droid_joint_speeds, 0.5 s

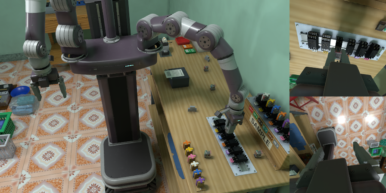R joints 20 -7 35 120 0 33 -20, 306 -278 324, 0 0 -100, 0 -100 0, 94. L joints 42 71 12 66 0 31 48, 417 514 73, -1 0 -100, 100 0 -1, 20. Torso joints 850. Base. Camera 1158 10 985, -75 10 -65, 15 99 -3

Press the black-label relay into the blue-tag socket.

[0.00, 0.00, 0.00, 0.00, 0.00, 0.00, 0.00, 0.00, 0.00, 0.06, -0.01, -0.05, 0.00, 0.00, 0.00, 1.00, 0.000, 0.000, 0.000, 0.000]
